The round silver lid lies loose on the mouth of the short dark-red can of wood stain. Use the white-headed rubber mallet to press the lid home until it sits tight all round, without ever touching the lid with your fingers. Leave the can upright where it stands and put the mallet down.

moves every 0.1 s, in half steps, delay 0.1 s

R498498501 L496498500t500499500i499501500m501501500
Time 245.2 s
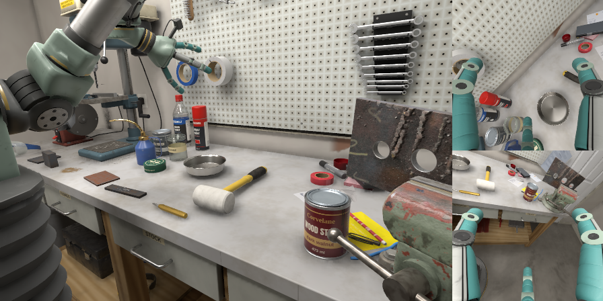C516 R442523301574544550551513415142t500418647i571541647m429541647e368536223 L477500476572550547553503415142t500582647i571459647m429459647e471445396

L488516497500506504500t500491500i492505500m508505500
L472544493500516513500t500488500i490506500m510506500
L463570482497526521500t500489500i490505500m510505500
L464580470497532526500t500492500i490505500m509505500
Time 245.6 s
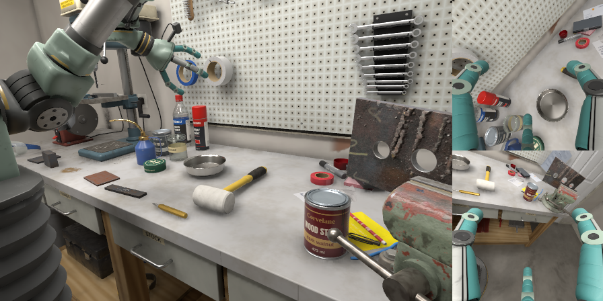C516 R442523301574545550550513415142t500418647i571541647m429541647e369536223 L475504475572553544549505413128t500572647i562464647m438464647e471445398

L476578458496536528500t500494500i490505500m510505500
L489572448497538528500t500495500i492505500m508505500
L498564439497540526500t500495500i497502500m503502500
R497498497 L504558437496540524500t500497500
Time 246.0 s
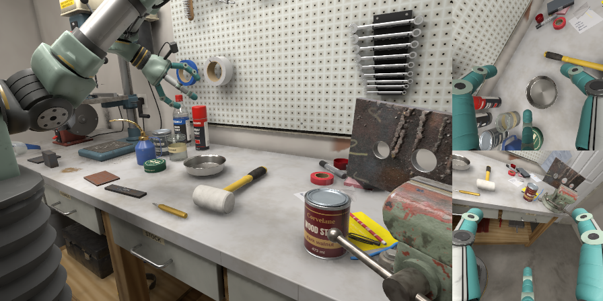C516 R442523301574545550550513415142t500418647i571541647m429541647e369536223 L472518468570566528529510405106t500564647i552470647m448470647e473449406

L507552435495540522500t500496501i489507500m511507500
L510548436495542522500t500499500i499501500m501501500e535540480
L512546435494542520500t500496500i495503500m505503500e535542475
L514544436494544520500t500498499i504497499m496497499
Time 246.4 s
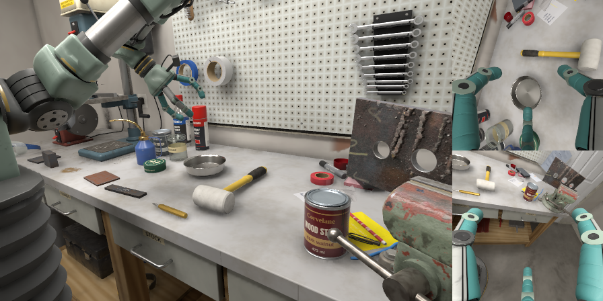C516 R442523301574545550550513415142t500418647i571541647m429541647e368536223 L473527456565575510504509401097t500560647i547473647m453473647e478454406

L516544435493544519500
L518544434492544517500m497498500
L518548434491544515500i502499500
L520552433491544513500
